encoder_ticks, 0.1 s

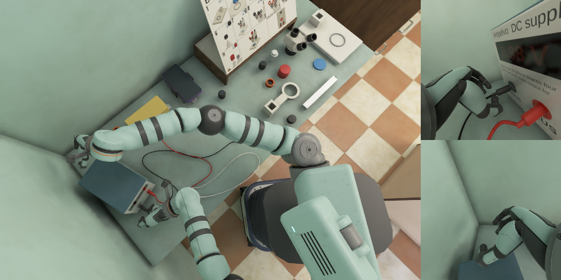R joints 118 51 -77 44 -132 77 -90, 840 -284 199, 59 41 -69, 35 -90 -24, 33, tips 13 8 92, 13 71 93, 5 37 62. L joints 131 12 -110 71 -148 94 -57, 678 -90 38, 53 -18 -83, -65 -71 -26, 11, tips 15 -23 90, 14 -57 91, 5 -36 62. Torso joints 91. Base. Camera 456 -93 940, -4 -26 -96, -99 11 1
3386,2633,1177,2547,542,2926,1018,33,13,8,92,13,71,93,5,37,62,3534,2188,797,2857,364,3118,1399,11,15,-23,90,14,-57,91,5,-36,62,91,0,0,2048

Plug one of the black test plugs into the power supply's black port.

3387,2632,1177,2545,542,2926,1017,33,13,8,92,13,71,93,5,37,63,3508,2198,838,2858,312,3153,1366,11,14,-23,90,14,-57,91,5,-36,62,91,0,0,2048
